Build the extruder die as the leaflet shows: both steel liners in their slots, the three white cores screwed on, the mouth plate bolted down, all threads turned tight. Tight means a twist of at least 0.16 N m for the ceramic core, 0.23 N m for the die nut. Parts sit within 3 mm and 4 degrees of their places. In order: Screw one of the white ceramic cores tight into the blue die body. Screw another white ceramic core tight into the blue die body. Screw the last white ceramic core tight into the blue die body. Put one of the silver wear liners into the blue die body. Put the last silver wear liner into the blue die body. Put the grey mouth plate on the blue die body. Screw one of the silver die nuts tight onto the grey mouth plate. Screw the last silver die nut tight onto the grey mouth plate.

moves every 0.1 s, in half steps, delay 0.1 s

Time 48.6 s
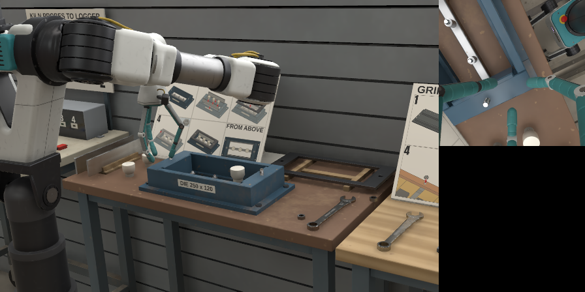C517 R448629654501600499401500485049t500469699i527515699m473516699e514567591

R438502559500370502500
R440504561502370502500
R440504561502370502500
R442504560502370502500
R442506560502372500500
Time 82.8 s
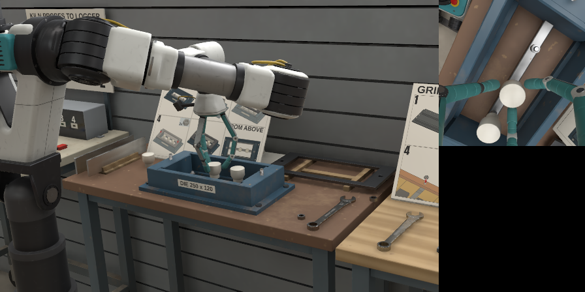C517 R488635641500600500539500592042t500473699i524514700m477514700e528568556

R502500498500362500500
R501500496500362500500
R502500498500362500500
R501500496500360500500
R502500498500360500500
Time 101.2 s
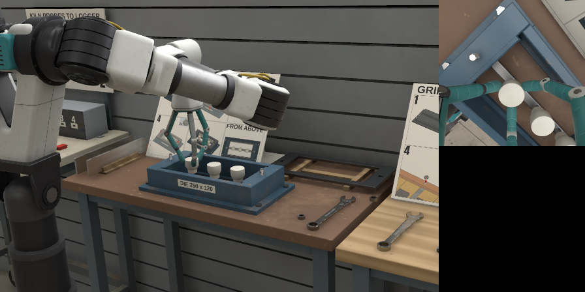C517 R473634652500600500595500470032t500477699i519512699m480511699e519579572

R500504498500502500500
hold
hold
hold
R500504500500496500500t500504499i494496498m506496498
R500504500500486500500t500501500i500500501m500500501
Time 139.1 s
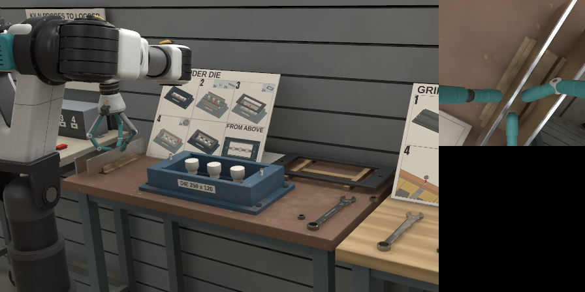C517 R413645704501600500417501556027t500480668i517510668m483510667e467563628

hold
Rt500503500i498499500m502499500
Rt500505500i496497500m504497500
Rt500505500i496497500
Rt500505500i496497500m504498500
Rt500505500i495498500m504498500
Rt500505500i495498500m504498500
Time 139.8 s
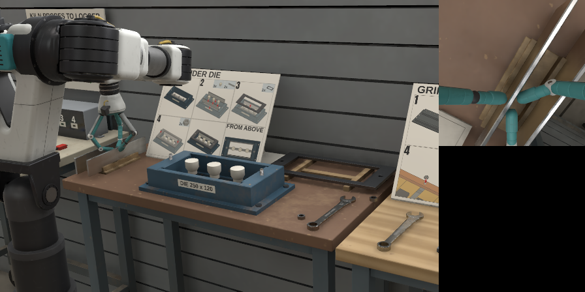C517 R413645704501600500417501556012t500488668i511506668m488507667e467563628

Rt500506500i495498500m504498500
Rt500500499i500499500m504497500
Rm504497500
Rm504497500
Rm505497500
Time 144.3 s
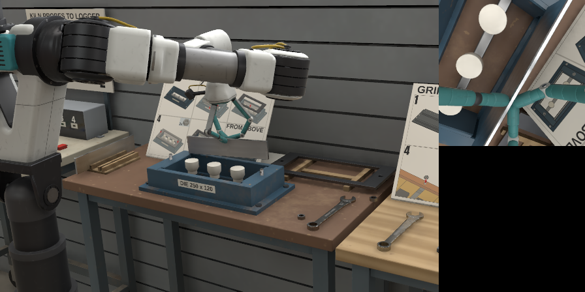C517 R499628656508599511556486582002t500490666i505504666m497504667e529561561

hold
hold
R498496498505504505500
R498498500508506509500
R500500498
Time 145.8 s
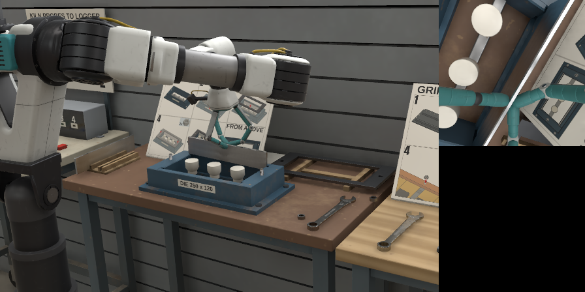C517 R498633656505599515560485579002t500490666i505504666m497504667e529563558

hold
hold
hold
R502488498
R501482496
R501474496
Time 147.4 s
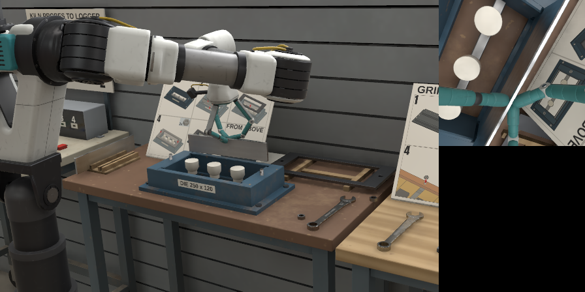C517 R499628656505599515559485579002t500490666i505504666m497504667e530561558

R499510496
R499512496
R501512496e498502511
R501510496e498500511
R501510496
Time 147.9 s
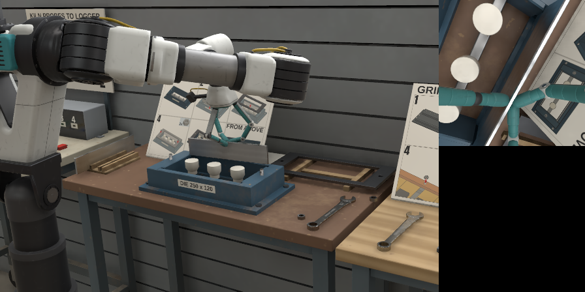C517 R499631656507599514559485579002t500490666i505504666m497504667e529562558

R500510498
R500512498
hold
R501504496
hold
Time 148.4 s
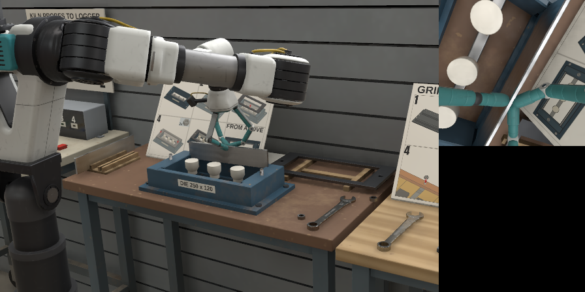C517 R499634656507599514559484579002t500490666i505504666m497504667e529563558

hold
hold
R499506496
R499516496
R499524496
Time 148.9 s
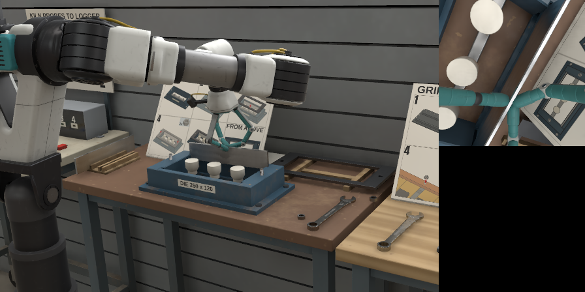C517 R499635656507599514559485579002t500490666i505504666m497504667e529563558

R502526498
R502526498
R499524496
R499516496
hold
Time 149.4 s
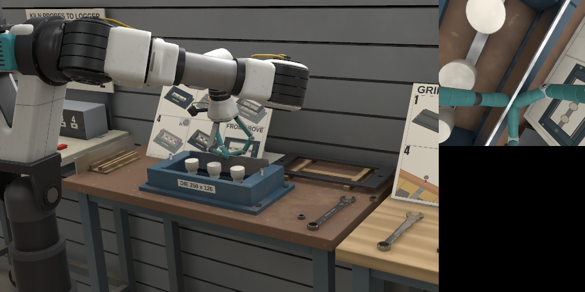C517 R499641656507599514559485579002t500490666i505504666m497504667e528566558

hold
hold
R502500498t500509495i491494494m509493494
Rt500503498i497498498m503498498
Rt500499500i501500500m499500500
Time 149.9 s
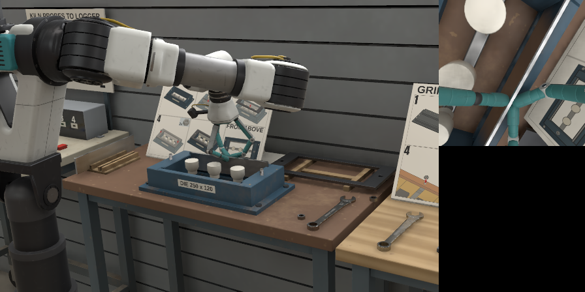C517 R499641656507599514559484579002t500489667i506504666m497504667e528566558

Rt500499500i501501500m499501500
Rt500498500i502502500m498502500
Rt500492500i508505500m490505500
Rt500491501i510505501m488505501
Rt500494501
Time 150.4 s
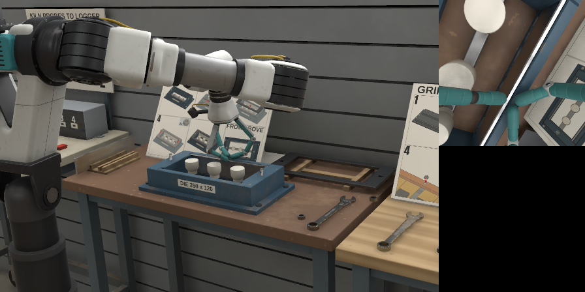C517 R499641656507599514559484579020t500482667i514508667m487508667e528566558

Rm496502500
Rm498501500
Rm498501500
Rm499500500
R499496496
R500474498502498500500
R492450502502496500500
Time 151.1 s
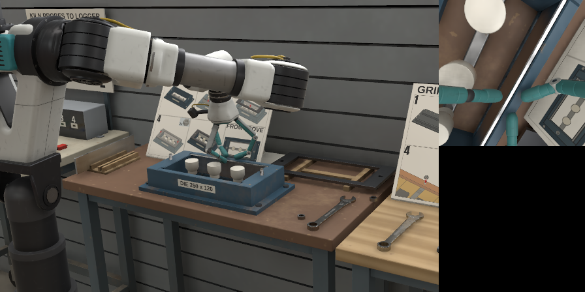C517 R499641656507599514559485579027t500480667i517510667m483510667e528566558

R463444519498482498500
R424458539495464497500e478488588
R391476560491450496500e463496621
R375488569491442496500e451498634
R369494570491440496500
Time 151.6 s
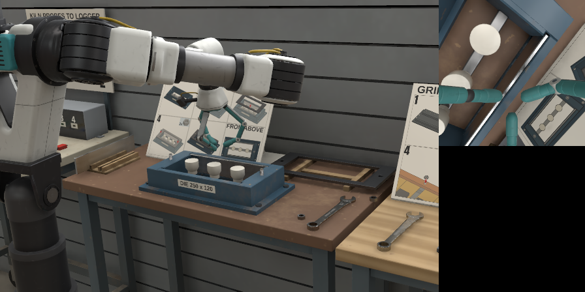C517 R487633663506599513542486590027t500480667i517510667m483510667e525564573

R369496570491438496500
R369498570491438496500
R369498570493438495500
R369498570493438497500e406490624
R369496570493438497500e399484620
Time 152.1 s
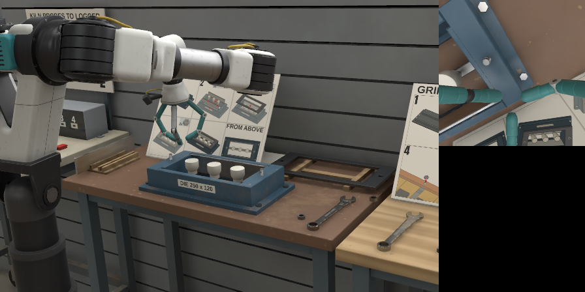C517 R460632678504600508499492600027t500480667i517510667m483510667e510564598

R369496570494438499500
R369496570494438499500
R369496570494438499500
R369496570494438499500
R369498570494436501500
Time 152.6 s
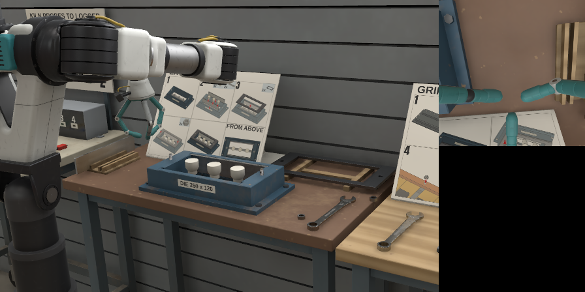C517 R433632693502600504456497590027t500480667i517510667m483510667e488560619

R369498570496438501500
R373502568496440503500e338478568
R382508562496444503500
R413524545498458502500
R448538524500474502500
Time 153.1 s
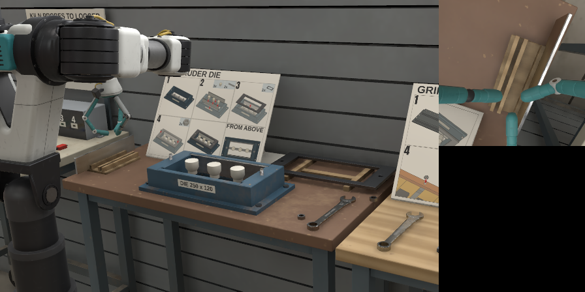C517 R406633708500600500423501564027t500480667i517510667m483510667e459557632

R479534508502488500500
R494520499
R499506496502498500500
hold
hold
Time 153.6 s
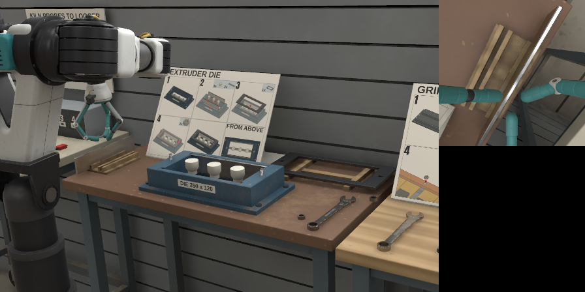C517 R402638711501600500418501557027t500480667i517510667m483510667e455559632

hold
R504508497
R504518499500498500500
R504526499
R504530499500496500500
R504530497
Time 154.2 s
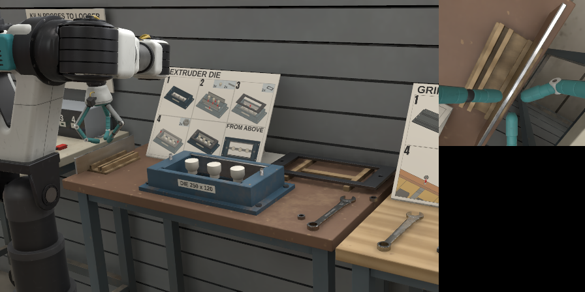C517 R402641711501600500417501556027t500480667i517510667m483510667e453560632

R503528495
R501518494
R501510496
R501502496
hold
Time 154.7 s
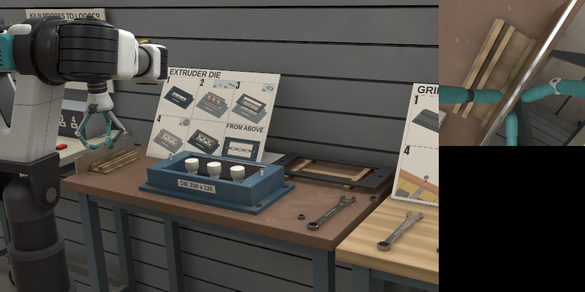C517 R402645711501600500417501555027t500480667i517510667m483510667e452563632

hold
Rt500503500i498499500m502499500
Rt500505500i496498500m504498500
Rt500505500i496498500m504498500
Rt500505500i496497500m504498500
Rt500505500i496497500m504498500
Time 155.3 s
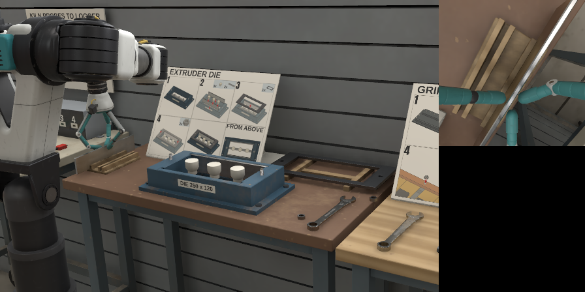C517 R402645711501600500417501555016t500486667i512507667m487508667e453563632

Rt500505500i496497500m504498500
Rt500505500i496498500m504498500
Rt500499500i495498500m504497500
Ri495497499m499500500
Rt500499499i495496499
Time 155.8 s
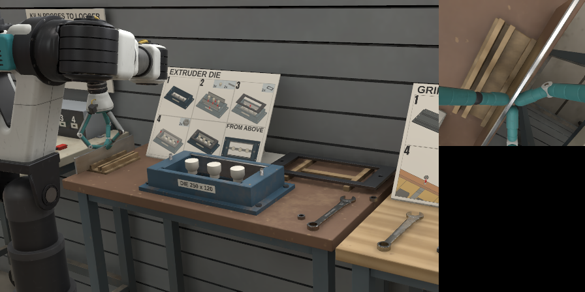C517 R402645711501600500417501555007t500488668i506504668m492505668e453563632

Ri499499500m500499500
Rt500506497i496497497m507496497
Rt500510494i491494493m512493493
Rt500513492i487491490m513492491
Ri488491491
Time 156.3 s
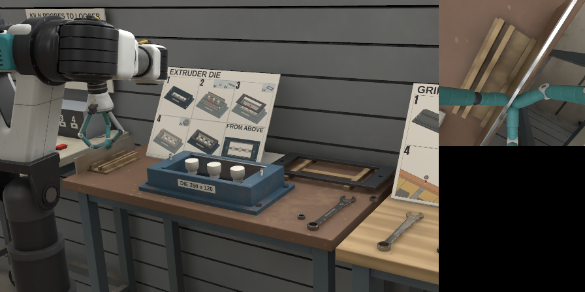C517 R402646711501600500417501555003t500489667i504504667m494504666e453563632

Rm512492492
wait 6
R503494493
R503484493
R503470495
R501458496
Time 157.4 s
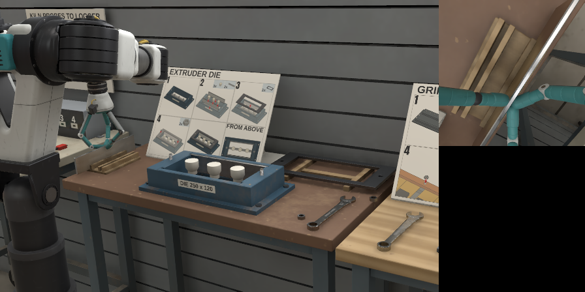C517 R402645711501600500417501555002t500490666i504504667m495504666e453562632

R503448493
R512438479500492500500
R530432464498484502500e536468499
R555442436496468503500t500511494i488491490e578476483
R578460411496456503500e604486471
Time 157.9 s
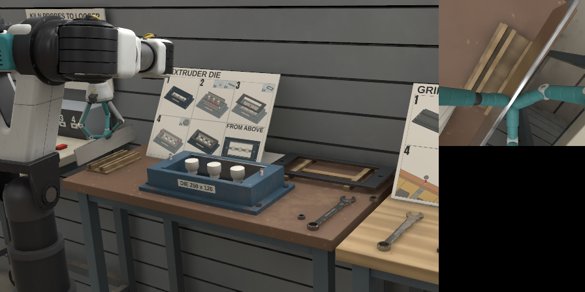C517 R405634708500600500414500551002t500490666i503504667m495504666e463557630

R593476394494448503500e618496457
R600480387495444505500e620496448
R600480387495442505500e613498441
R600482387495442505500e606496437
R600482387495442505500e602490429
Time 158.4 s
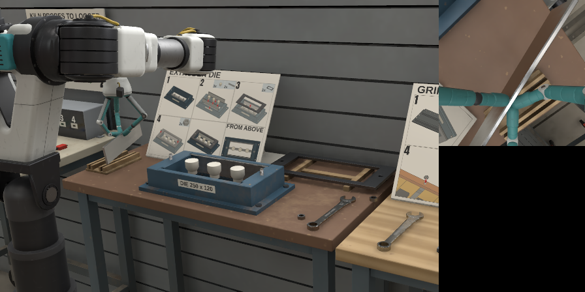C517 R423630688498600498401498517002t500490666i503504667m495504666e491557617

R601482389495442505500
R601482389497442505500
R599484389497442505500
R601484389497442507500
R600484387495442507500t500510495i488491489
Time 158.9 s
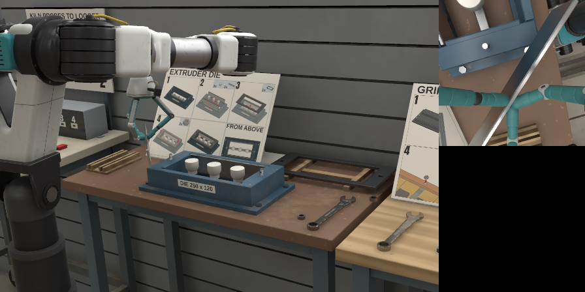C517 R443627665496600495403495476002t500490666i503504667m495504666e513555597

R600482387495442507500
R598482387497442507500e565478394
R599482389497442507500
R599484391500442508500
R595488392498444509500
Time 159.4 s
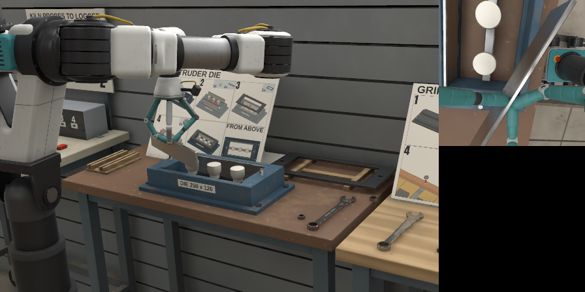C517 R464624643494599491421490439002t500490667i503504667m495504666e528551572

R588496399500448508500
R567516424499462504500i488492491
R542532453498476502500
R518530478
Rt500512493
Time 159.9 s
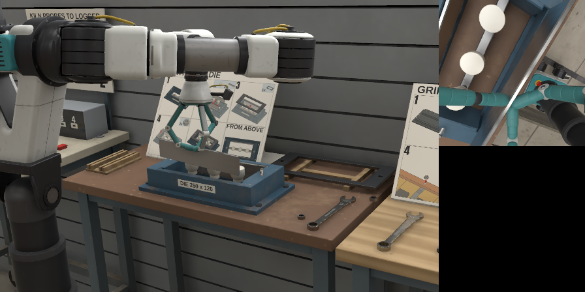C517 R478627626492599489443486419002t500490667i504504667m495504666e532552554

hold
hold
hold
R500500498497498494500
R498502498494494491500
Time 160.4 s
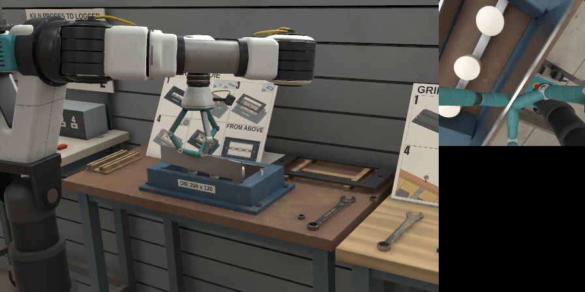C517 R478628626492599488443486419002t500490667i503504667m495504666e532552554

R498502498
R498502498
R500504498
R501506496
R502508498
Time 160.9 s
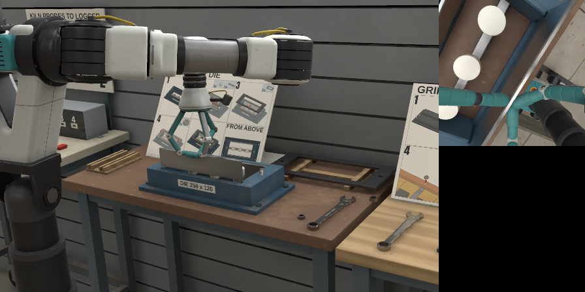C517 R478630626496599485445485418002t500490667i503504667m495504666e531553558

R502508498
R502510498
R499510496
R499512496e496504513
R501512496e496502513
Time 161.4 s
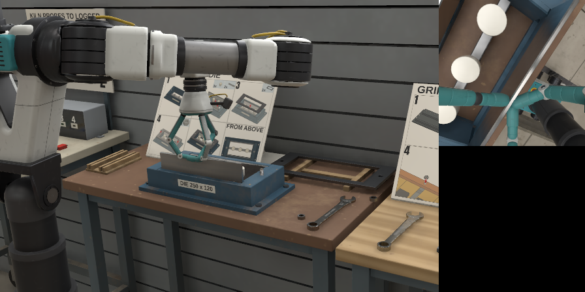C517 R478632626496599485445486418002t500490667i503504667m495504666e531554558

R502510498e497498515
Re497500515
hold
hold
hold
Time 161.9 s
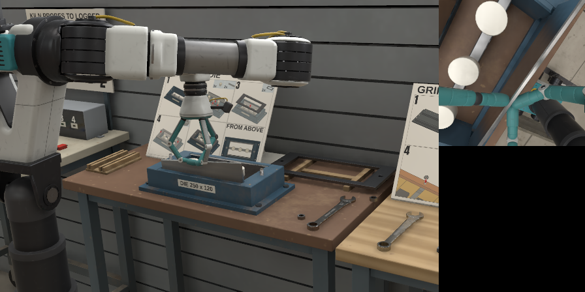C517 R478634626496599485445486418002t500490667i503504667m495504666e531554558

R499488496
R499480496
R500474498
R500472498
R500472498
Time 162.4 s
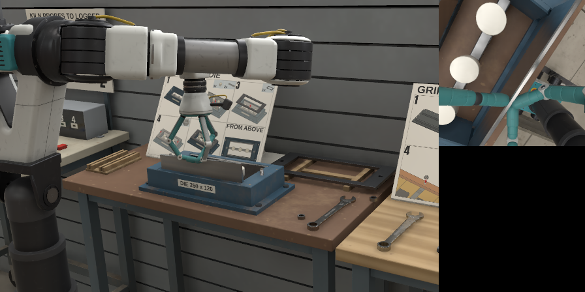C517 R478631626497599485445486418002t500490667i503504667m495504666e531553558

R500472498
hold
hold
hold
hold
